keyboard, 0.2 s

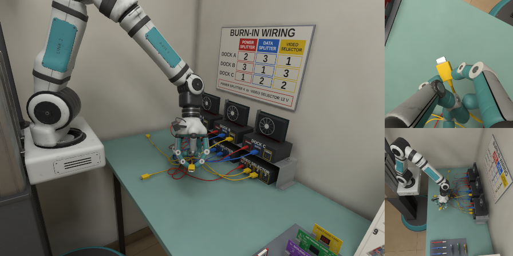R 16 364 616, 6 91 -41, -15 42 90, 39, tips 0 28 100, 14 1 143, 16 22 108, -16 22 108, -17 -5 145. Base. Camera 1305, 2 36 93, 100 -6 0

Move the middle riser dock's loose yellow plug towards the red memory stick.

> d36 f30 s18 q13 x1
